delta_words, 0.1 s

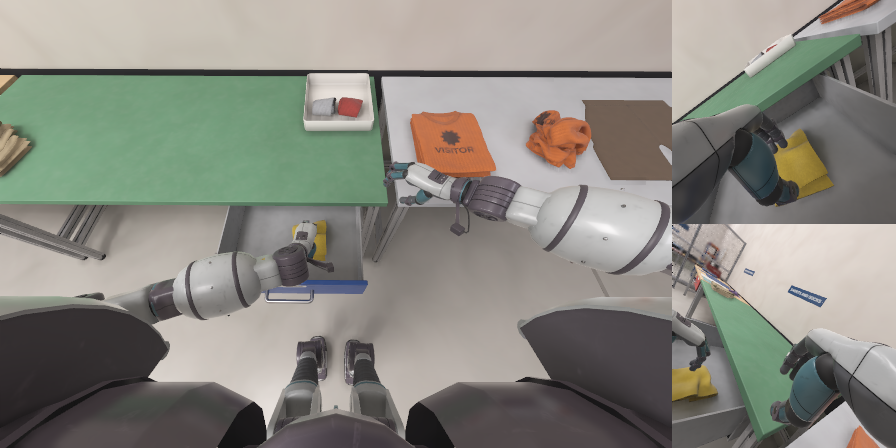R 185 570 405, -35 88 32, -65 -47 60, 50, tips 21 23 153, 29 93 154, 5 93 154. L -91 774 312, 0 99 11, -1 11 -99, 61, tips 21 -17 153, 30 -99 155, 6 -99 154. Base. Head 0 63. Camera 1514, 0 89 46, 100 0 0

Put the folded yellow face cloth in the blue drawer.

R right 0 open 1t500500500m500500500 L right 2 down 20 away 2 tipaway 0 open 1t500500500i500501500m500500500 B500500500
